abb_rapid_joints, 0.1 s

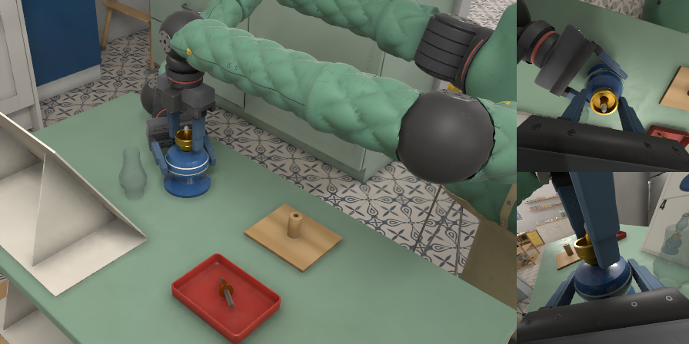R joints 107 81 -122 112 -3 45 -102, 674 -363 56, 23 96 -17, 97 -24 0, 88. L joints 107 -8 -97 78 108 -84 98, 672 -372 112, 0 0 -100, -23 97 0, 54. Torso joints 449. Camera 1161 485 761, -50 -63 -59, -81 58 6
T_ROB_R: MoveAbsJ [107.0,81.1,-122.0,112.2,-2.8,44.5,-101.5], vmax, fine, tool0;
T_ROB_R: g_MoveTo 87.5;
T_ROB_L: MoveAbsJ [106.7,-8.4,-97.3,77.9,107.7,-83.9,97.8], vmax, fine, tool0;
T_ROB_L: g_MoveTo 54.1;
Set_torso [449.3];

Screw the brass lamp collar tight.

T_ROB_R: MoveAbsJ [107.0,81.1,-122.1,112.2,-2.9,44.4,-101.4], vmax, fine, tool0;
T_ROB_R: g_MoveTo 74.0;
T_ROB_L: MoveAbsJ [106.8,-8.4,-97.3,78.0,107.7,-83.9,97.8], vmax, fine, tool0;
T_ROB_L: g_MoveTo 32.1;
